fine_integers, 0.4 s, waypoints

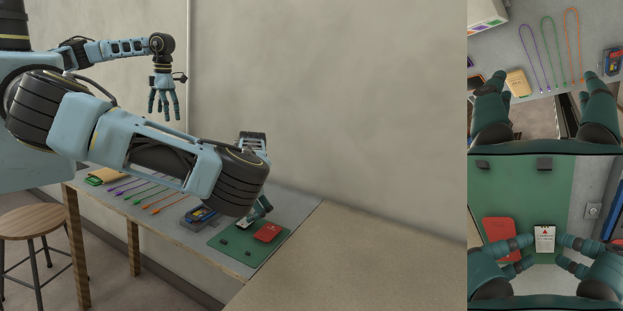R 507 -187 26, 0 0 -100, -29 96 0, 28, tips 19 -22 109, 19 22 109, -19 22 109, -19 -22 109. L 459 210 253, 0 0 -100, 0 -100 0, 112, tips 19 66 131, 19 -66 131, -19 -66 131, -19 66 131. Base. Camera 5 -716 474, 61 72 -34, 78 -63 6
50671,-18683,2611,4522,-31067,12,2801,1864,-2214,10893,1857,2207,10891,-1857,2199,10914,-1857,-2232,10931,45853,21021,25349,31412,4,-33,11170,1859,6611,13104,1857,-6608,13104,-1857,-6608,13104,-1857,6614,13101,0,0,0

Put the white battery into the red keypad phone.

50677,-18677,669,4533,-31068,10,2785,1862,-2227,10951,1857,2180,10878,-1857,2156,10904,-1857,-2240,10921,45857,21004,25345,31411,3,-26,11170,1859,6610,13104,1857,-6608,13104,-1857,-6608,13104,-1857,6614,13101,4,-1,0
